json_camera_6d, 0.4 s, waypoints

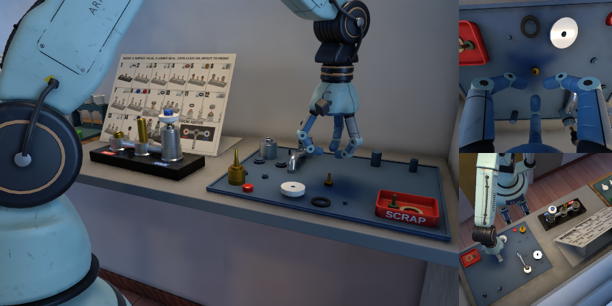R 206 3 690, 2 94 33, -50 -28 82, 28, tips 0 -22 133, 19 11 132, -19 11 132. Base. Camera 308, -2 -95 -32
{"arm": {"position": [0.206, 0.003, 0.690], "rotation": [-0.865, 0.183, -0.467, -0.501, -0.275, 0.820], "gripper": 0.028, "thumb": [0.000, -0.022, 0.133], "index": [0.019, 0.011, 0.132], "middle": [-0.019, 0.011, 0.132]}, "base": [0.000, 0.000, 0.000]}

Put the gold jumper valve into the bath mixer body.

{"arm": {"position": [0.208, 0.052, 0.708], "rotation": [-0.865, 0.184, -0.467, -0.501, -0.274, 0.821], "gripper": 0.028, "thumb": [0.000, -0.022, 0.132], "index": [0.020, 0.011, 0.132], "middle": [-0.020, 0.011, 0.132]}, "base": [0.000, 0.000, 0.000]}
